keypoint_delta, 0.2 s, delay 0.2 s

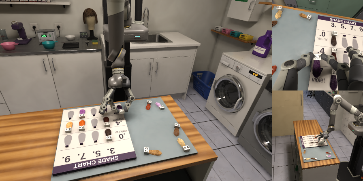R -55 527 664, 12 83 -55, -95 -7 -31, 21, tips 0 -24 176, 30 100 174, 0 20 178, -30 100 174. Base. Camera 617, 2 53 85, 100 -4 0

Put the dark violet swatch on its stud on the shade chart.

R413501509478501494505502506t500509497i500495502m500485494r500497502 B500500500
